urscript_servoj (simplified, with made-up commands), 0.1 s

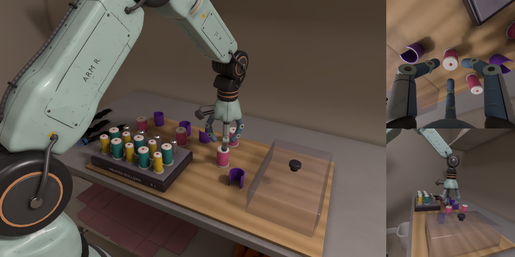R joints 23 33 94 4 46 -41, 479 -204 102, 0 1 -100, 96 27 0, 49, tips 0 -33 146, 28 16 146, -29 16 146. Torso joints 277. Base. Camera -234 -344 578, 81 27 -51, 32 -95 0
servoj([0.3947, 0.5716, 1.6387, 0.0772, 0.8112, -0.7194])
rq_move(166)
set_thumb([0.000, -0.033, 0.146])
set_index([0.028, 0.016, 0.146])
set_middle([-0.029, 0.016, 0.146])
set_torso([0.277])
set_base([0.000, 0.000, 0.0000])

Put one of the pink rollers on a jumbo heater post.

servoj([0.3936, 0.5899, 1.6424, 0.0785, 0.7889, -0.7202])
rq_move(167)
set_index([0.028, 0.017, 0.146])
set_middle([-0.028, 0.017, 0.146])
